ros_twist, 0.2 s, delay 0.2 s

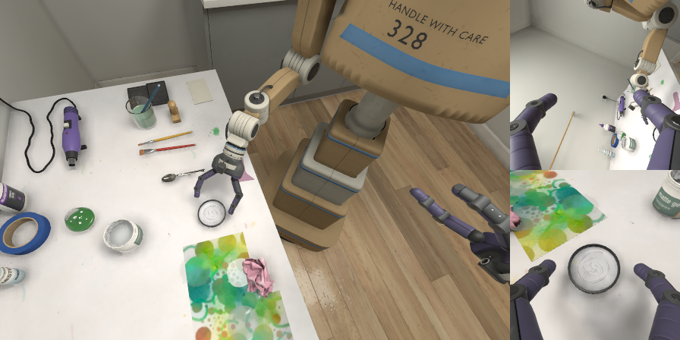R 461 -316 56, 76 1 -65, 1 -100 0, 96, tips 0 -56 146, 0 56 147. L 398 56 415, -35 -93 7, -42 8 -90, 93, tips 0 55 146, 0 -55 146. Camera 643 -161 718, -44 -13 -89, -43 90 9

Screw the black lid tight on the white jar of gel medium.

right_twist: {linear: {x: 0.027, y: -0.001, z: -0.071}, angular: {x: 0.00, y: 0.00, z: 0.00}}
right_gripper: {position: 0.096}
right_thumb: {thumb_x: 0.000, thumb_y: 0.000, thumb_z: 0.000}
right_index: {index_x: 0.000, index_y: 0.000, index_z: 0.000}
left_twist: {linear: {x: 0.000, y: 0.000, z: 0.000}, angular: {x: 0.00, y: 0.00, z: 0.00}}
left_gripper: {position: 0.094}
left_thumb: {thumb_x: 0.000, thumb_y: 0.000, thumb_z: 0.000}
left_index: {index_x: 0.000, index_y: 0.000, index_z: 0.000}
